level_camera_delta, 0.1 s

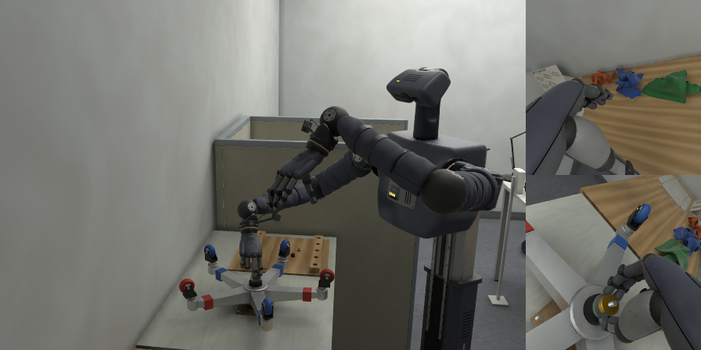R -24 791 1644, 0 100 0, 14 0 -99, 22, tips 15 28 124, 24 64 125, 6 65 125, -10 40 62, -21 40 56. L 73 393 1204, 0 100 0, 90 0 43, 96, tips 15 12 123, 21 -106 124, 4 -106 125, -13 -107 122, -28 -104 102. Base. Camera 1672, 0 26 97, 100 0 0

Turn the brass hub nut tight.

R501500500500551500485t502515496i498492498m499491497r500500497l500501498 L501499501500500500500 B500500500
